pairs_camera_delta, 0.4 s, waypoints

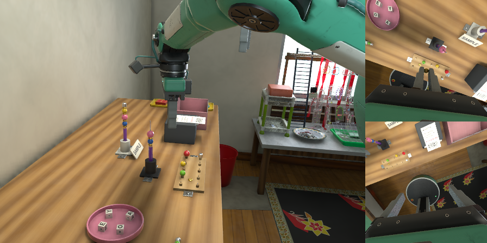R 187 -227 865, -5 94 33, 28 -31 91, 110. L -28 2 735, -4 94 33, -12 -34 93, 12. Base. Camera 414, 5 -94 -33

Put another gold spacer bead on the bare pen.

R: position x=+0 y=+0 z=+0 | L: position x=-49 y=-36 z=+16 rotation rx=+0.3 ry=-9.8 rz=-3.0 grip=-4 | base forward=+0 left=+0 turn_left=+0.0
